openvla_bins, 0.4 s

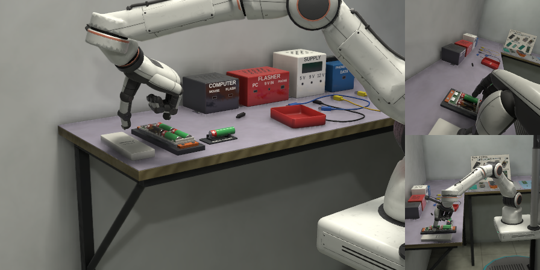R -130 -43 1610, -16 80 58, 84 -20 51, 59, tips 21 10 177, 21 120 178, 9 62 105, -14 57 94, -31 55 84. Camera 471, 0 -96 -28

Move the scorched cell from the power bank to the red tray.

138 128 139 129 131 116 64 128 137 118 130 115 111 128 128 128 128 128 128 128 128 128
